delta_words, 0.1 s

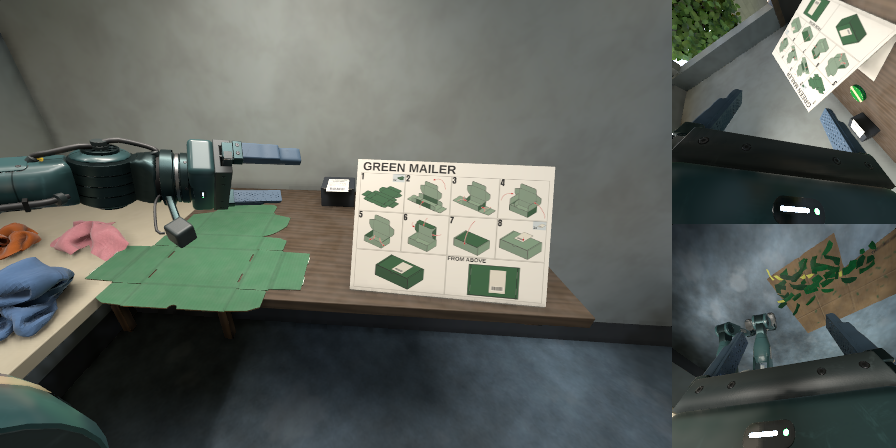R 469 225 106, 0 100 0, 93 0 -37, 110. L -81 152 398, 91 16 39, -38 73 57, 110. Base. Head 22 30. Camera 461, 0 50 87, 100 0 0

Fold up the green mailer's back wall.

R right 0 L left 35 down 28 away 44 tipnear 28 ccw 19 tipright 17
